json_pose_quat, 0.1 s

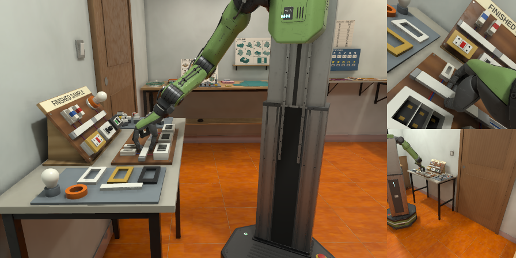R 353 -463 833, 1 0 -100, 50 -87 1, 21, tips 15 30 124, 23 66 126, 6 66 125, -10 43 56. Base. Camera 1151 182 1200, -84 -46 -28, -48 88 -1
{"arm": {"position": [0.353, -0.463, 0.833], "rotation": [0.004, 0.966, 0.258, 0.005], "gripper": 0.021, "thumb": [0.015, 0.030, 0.124], "index": [0.023, 0.066, 0.126], "middle": [0.006, 0.066, 0.125], "ring": [-0.010, 0.043, 0.056]}, "base": [0.000, 0.000, 0.000]}

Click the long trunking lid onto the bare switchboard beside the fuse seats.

{"arm": {"position": [0.353, -0.462, 0.843], "rotation": [0.009, 0.967, 0.256, 0.005], "gripper": 0.026, "thumb": [0.015, 0.027, 0.124], "index": [0.023, 0.069, 0.126], "middle": [0.006, 0.069, 0.125], "ring": [-0.010, 0.043, 0.057]}, "base": [0.000, 0.000, 0.001]}
